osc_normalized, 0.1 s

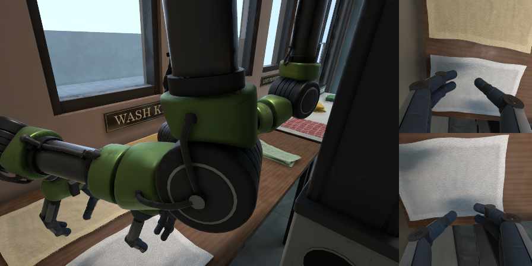R 190 158 132, 6 0 -100, 0 -100 0, 30, tips 0 -24 145, 12 23 146, -12 23 147. L 348 251 147, 7 0 -100, 0 -100 0, 32, tips 0 25 145, 12 -24 147, -12 -24 147. Base. Camera -102 370 546, 58 -71 -41, -76 -64 4

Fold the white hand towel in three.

[-0.003, 0.013, -0.011, 0.000, 0.000, 0.000, 0.51, 0.000, 0.000, 0.000, 0.000, 0.000, 0.000, 0.000, 0.000, 0.000, 0.000, 0.003, -0.011, 0.000, 0.000, 0.000, 0.50, 0.000, 0.000, 0.000, 0.000, 0.000, 0.000, 0.000, 0.000, 0.000, 0.000, 0.000, 0.000]
